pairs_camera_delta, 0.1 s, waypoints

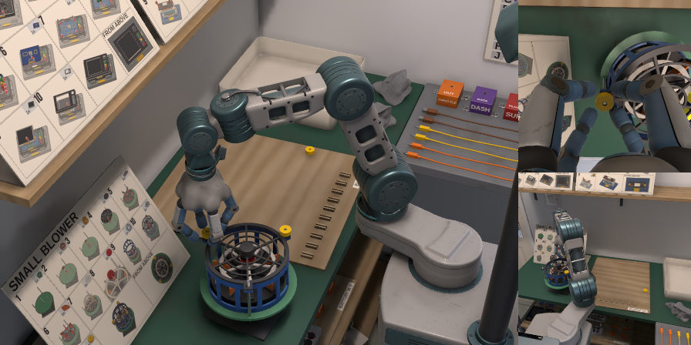R -108 120 1693, 3 76 65, 42 58 -70, 36, tips 0 -27 157, 28 0 158, 0 28 158, -28 0 158. Base. Camera 2218, -2 -77 -64

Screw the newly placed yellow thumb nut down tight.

position x=+1 y=+0 z=+0 rotation rx=-0.6 ry=-20.7 rz=-17.4 grip=-6 thumb thumb_x=+0 thumb_y=+4 thumb_z=+0 index index_x=-6 index_y=+0 index_z=+0 middle middle_x=+0 middle_y=-5 middle_z=+0 ring ring_x=+5 ring_y=+0 ring_z=+0 | base forward=+0 left=+0 turn_left=+0.0
